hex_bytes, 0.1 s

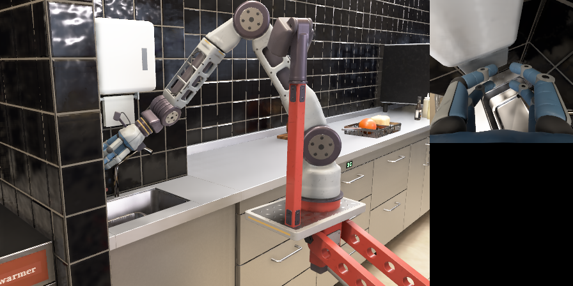R -352 300 1184, -78 57 -27, -33 0 94, 20, tips 17 -13 143, 18 22 146, -18 22 146, -18 -22 146. Base. Camera 1337, 0 21 98, 100 1 0

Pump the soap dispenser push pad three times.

7FE8037FD800800800BE78047EC805800800800800800800800800800800800800
